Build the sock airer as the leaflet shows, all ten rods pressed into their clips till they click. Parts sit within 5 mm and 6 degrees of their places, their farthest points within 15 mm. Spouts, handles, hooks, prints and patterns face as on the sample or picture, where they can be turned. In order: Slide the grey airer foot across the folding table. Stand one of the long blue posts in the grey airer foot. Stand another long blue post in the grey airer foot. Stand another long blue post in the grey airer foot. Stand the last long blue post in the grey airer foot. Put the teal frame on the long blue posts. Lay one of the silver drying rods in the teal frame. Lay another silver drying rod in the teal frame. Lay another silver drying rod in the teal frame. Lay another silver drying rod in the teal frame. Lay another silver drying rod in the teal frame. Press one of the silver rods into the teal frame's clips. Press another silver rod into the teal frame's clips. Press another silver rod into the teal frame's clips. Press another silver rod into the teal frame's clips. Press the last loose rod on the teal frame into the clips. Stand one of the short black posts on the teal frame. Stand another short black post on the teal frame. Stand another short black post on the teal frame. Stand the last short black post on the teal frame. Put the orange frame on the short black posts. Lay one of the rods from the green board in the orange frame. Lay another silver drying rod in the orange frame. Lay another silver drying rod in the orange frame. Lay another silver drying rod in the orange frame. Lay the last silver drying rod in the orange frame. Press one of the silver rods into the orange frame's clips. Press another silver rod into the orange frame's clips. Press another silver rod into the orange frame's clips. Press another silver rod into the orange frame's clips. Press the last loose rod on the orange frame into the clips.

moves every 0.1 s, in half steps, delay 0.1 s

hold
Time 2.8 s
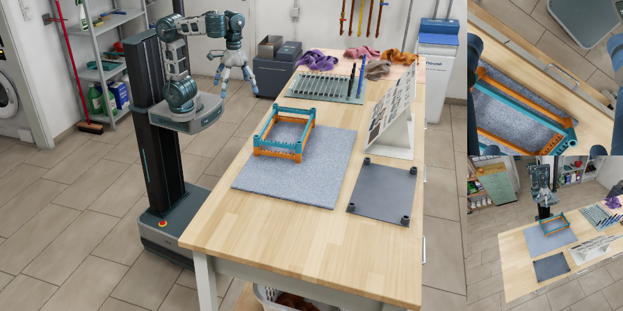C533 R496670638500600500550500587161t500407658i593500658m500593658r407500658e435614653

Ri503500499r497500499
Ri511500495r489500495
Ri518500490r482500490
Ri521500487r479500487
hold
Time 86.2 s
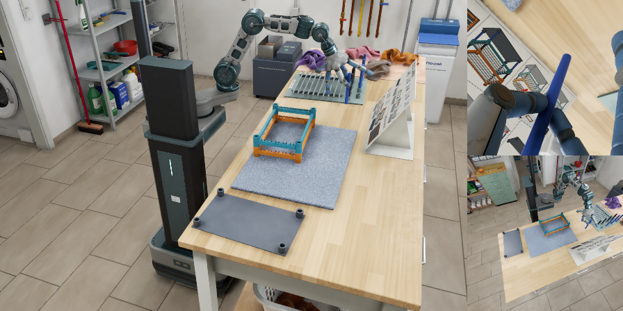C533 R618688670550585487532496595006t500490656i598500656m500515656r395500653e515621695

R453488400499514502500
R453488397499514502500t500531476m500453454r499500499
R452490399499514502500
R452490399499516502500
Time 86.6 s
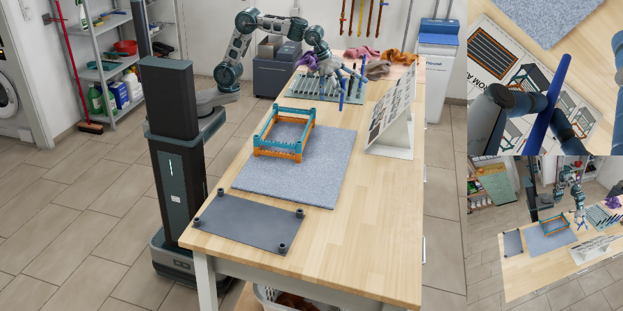C533 R607685649548586481541497591006t500490656i598500656m500515656r395500652e510619689

R452492399499516502500r503500501
R452494399499514502500
R452498399499514502500r505500502
R453498400499514502500r506500503
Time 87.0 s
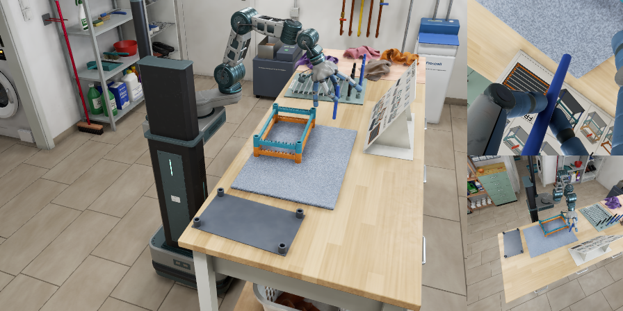C533 R596684628545586476550498586006t500490656i598500656m500515656r397500653e507618683

R453500400497516501500
R453504397497516501500e502508464
R452506399498514499500e504510461
R453508400500514500500e502508455
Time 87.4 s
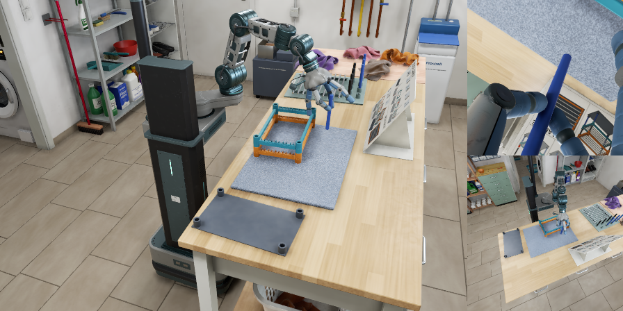C533 R585685607541586470560499580006t500490656i598500656m500515656r402500656e507619675

R452510399497514501500
R453512397497514501500
R453512400499516502500
R453512400499516502500
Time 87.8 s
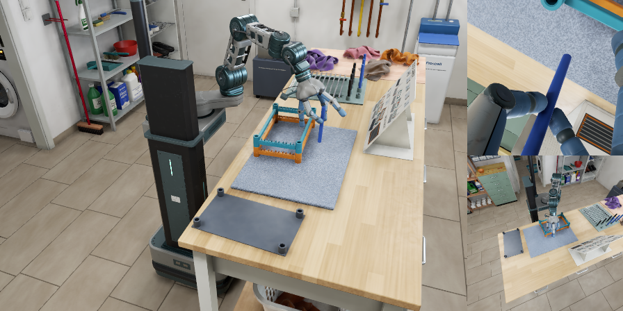C533 R575687586538586465567500574006t500490656i598500656m500515656r403500656e507621663

R453512400498514499500
R453512400498514499500t500530477m500452453
R452512399500514500500
R453512400500514500500
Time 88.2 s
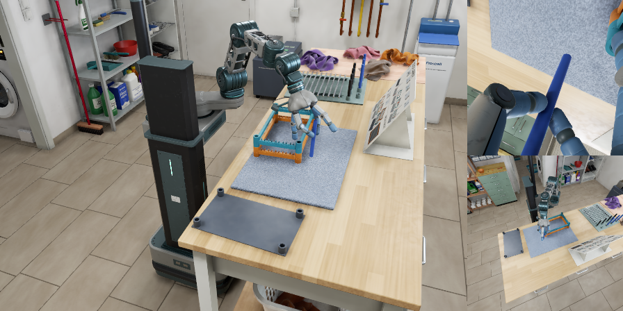C533 R564689564533586461575501566006t500490656i598500656m500515656r403500656e507625650

R452510399498514499500
R453510402498514499500
R452512399498514499500
R454512398498514499500
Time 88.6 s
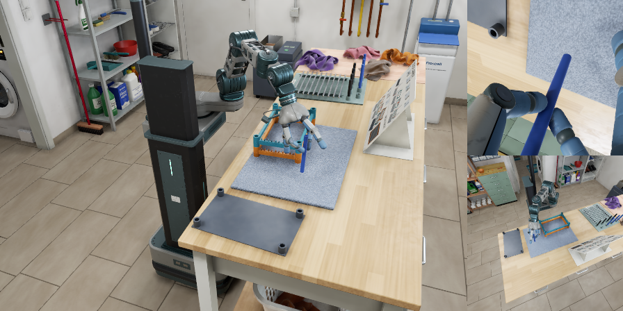C533 R553692544529586458581501558006t500490656i598500656m500515656r403500656e505630634

R453512400498514499500
R453512404500514500500
R459510414499512497500
R469508434499508497500
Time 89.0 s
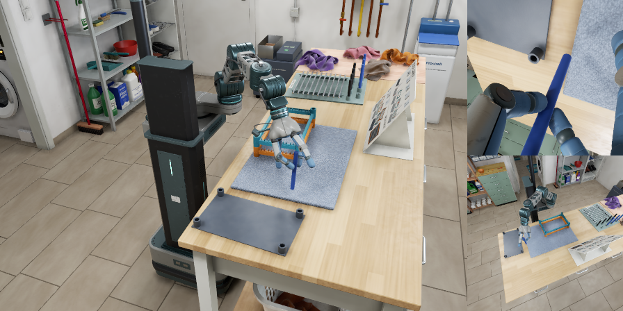C533 R543694523525586456587501550006t500490656i598500656m500515656r403500656e502637618

R482504460498504499500
R493500484
hold
R500498500
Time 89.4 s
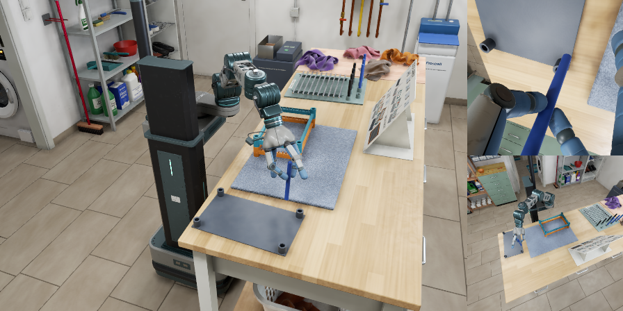C533 R539695516524586455588500547006t500490656i598500656m500515656r403500656e500640613

hold
B499500500
Rt500530478m500452452 B492500500
B480500502
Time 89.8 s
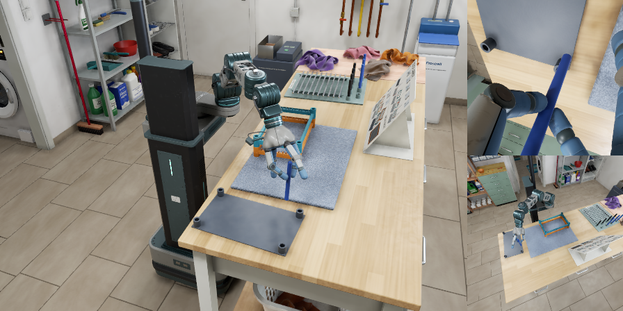C533 R539695515524586454588500547006t500490656i598500656m500515656r403500656e500640612

B466500504
B454500506
B446500508
B442499509
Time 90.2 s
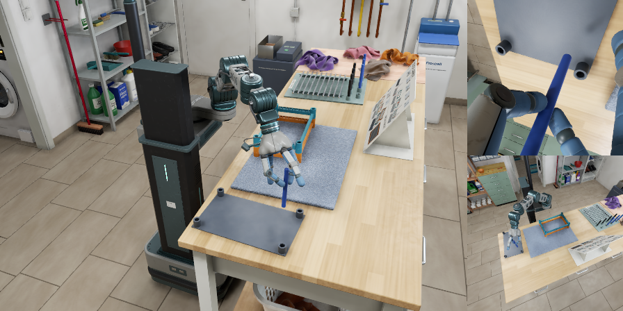C533 R534695501525586455588500548006t500490656i598500656m500515656r403500656e493640596

B441499508
B443500506
B450500504
B461500505
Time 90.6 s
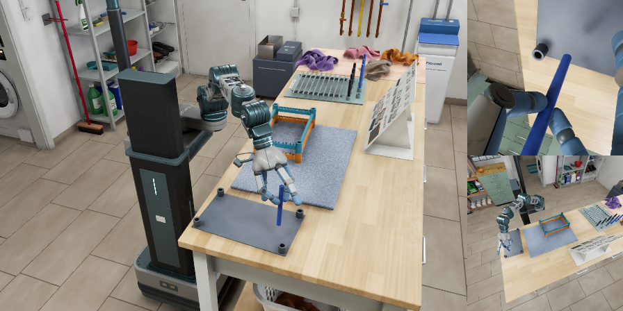C533 R528695479526586455586500550006t500490656i598500656m500515656r403500656e486640574

R501498505500500500500 B474500504
B487500502
R501498503
hold
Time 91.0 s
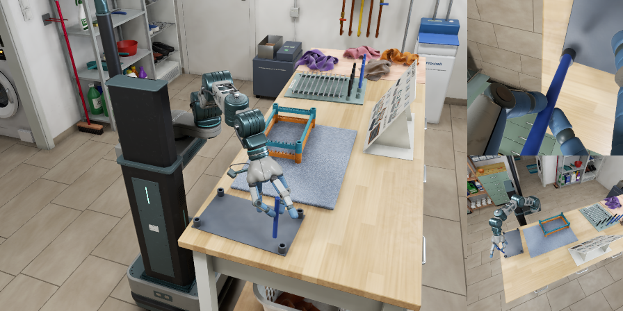C533 R526695472526586456586500551006t500490656i598500656m500515656r403500656e483640568

hold
hold
hold
hold
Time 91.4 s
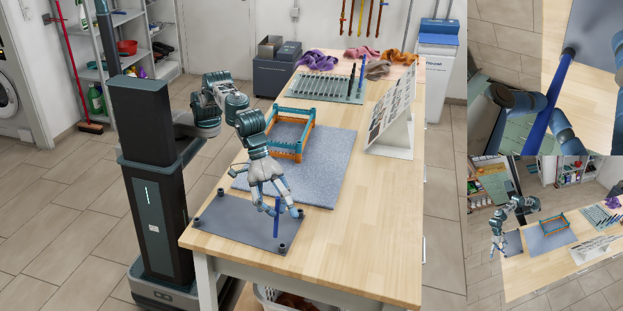C533 R526695472526586456586500551006t500490656i598500656m500515656r403500656e484640568

R504498509m500452451
R509496517500498500500
R507494516
hold
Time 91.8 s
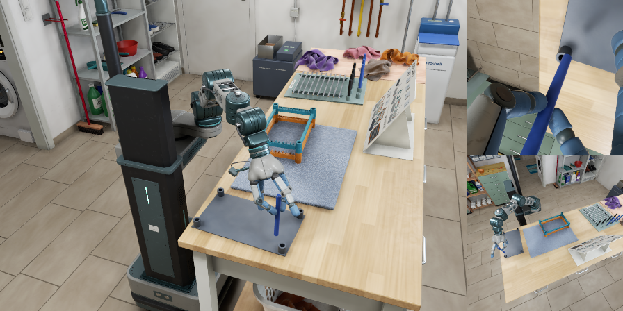C533 R528695474527586456586500552006t500489656i598500656m500515656r403500656e484639570

hold
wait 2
R500500500
R503502499
R508506491501500498500
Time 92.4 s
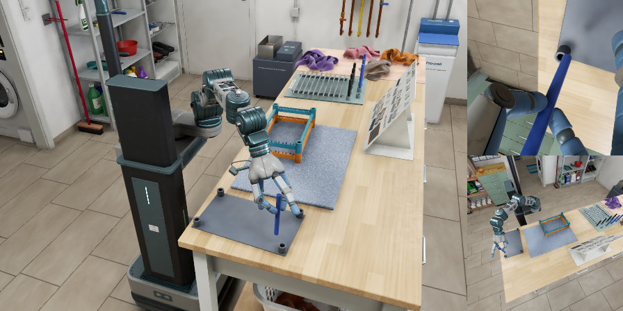C533 R528695474527586456586500552006t500489656i598500656m500515656r403500656e484639570

R511510481502500497500
R512514475502500497500
R512516475502498497500
R510520483502500497500
